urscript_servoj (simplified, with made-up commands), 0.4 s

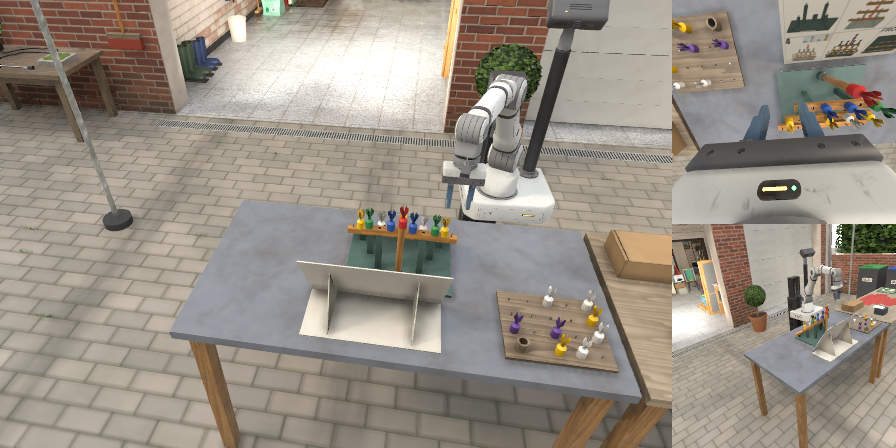R joints 25 28 62 2 85 -22, 618 -250 359, 8 -1 -100, -6 -100 0, 42. Torso joints 422. Base. Camera 1704 -461 1126, -78 -10 -62, -12 99 -1
servoj([0.4318, 0.4969, 1.0808, 0.0280, 1.4881, -0.3778])
rq_move(157)
set_torso([0.422])
set_base([0.000, 0.000, 0.0000])

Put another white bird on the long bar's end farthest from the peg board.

servoj([0.2703, 0.4359, 1.3071, 0.0102, 1.3418, -0.2190])
set_base([0.000, 0.000, 0.0004])
